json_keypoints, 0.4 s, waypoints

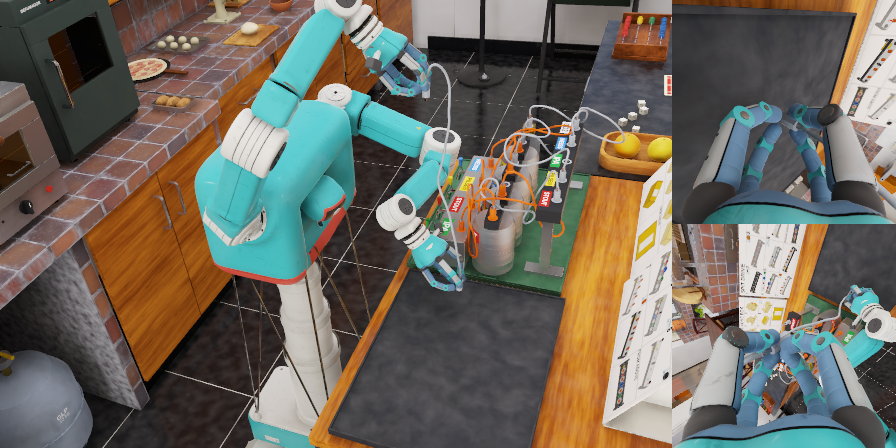R 415 -122 583, 64 10 -76, -67 56 -49, 5, tips 0 -14 121, 5 0 117, 0 4 116, -14 0 122. L 468 -81 81, 67 -10 -74, 57 71 42, 15, tips 0 15 123, 12 0 122, 0 -13 122, -17 0 124. Base. Camera 773 -1221 1138, -37 72 -59, 92 38 -11
{"right": {"points": [338.2, -134.2, 674.2, 423.9, -129.1, 589.3, 406.9, -114.9, 576.9], "thumb": [0.0, -14.5, 121.1], "index": [5.2, 0.0, 116.6], "middle": [0.0, 4.3, 116.1], "ring": [-14.0, 0.0, 121.7]}, "left": {"points": [388.1, -68.6, 169.2, 478.0, -68.6, 87.8, 458.3, -93.2, 73.4], "thumb": [0.0, 15.2, 123.2], "index": [12.0, 0.0, 122.0], "middle": [0.0, -12.8, 122.2], "ring": [-17.5, 0.0, 123.6]}, "base": [0.0, 0.0, 0.000]}

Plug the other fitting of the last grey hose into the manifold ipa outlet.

{"right": {"points": [338.1, -134.2, 674.3, 422.0, -127.6, 588.2, 408.7, -116.4, 578.3], "thumb": [1.0, 8.5, 104.3], "index": [-15.9, 0.0, 99.5], "middle": [0.0, -15.7, 99.0], "ring": [17.0, -5.0, 96.7]}, "left": {"points": [388.1, -68.7, 169.1, 473.8, -73.8, 84.7, 462.5, -88.0, 76.4], "thumb": [0.0, -15.9, 95.4], "index": [-24.4, 0.0, 85.4], "middle": [0.0, 25.1, 84.1], "ring": [25.3, 0.0, 79.9]}, "base": [0.2, 0.0, 0.000]}
